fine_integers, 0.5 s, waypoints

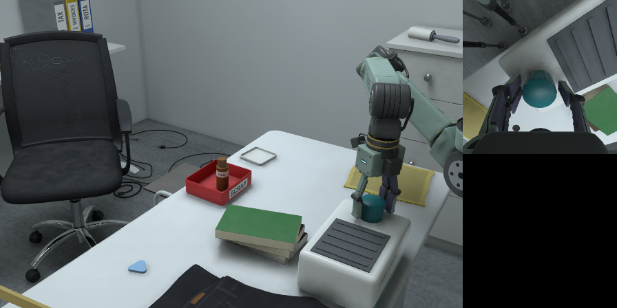R 397 194 126, 0 0 -100, 51 86 0, 68. Base. Camera 158 1101 694, 50 -74 -45, -83 -56 1
39671,19374,12640,8354,30248,-15,6831,0,0,0

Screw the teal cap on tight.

39678,19372,20204,8364,30243,-18,7968,12,-10,0
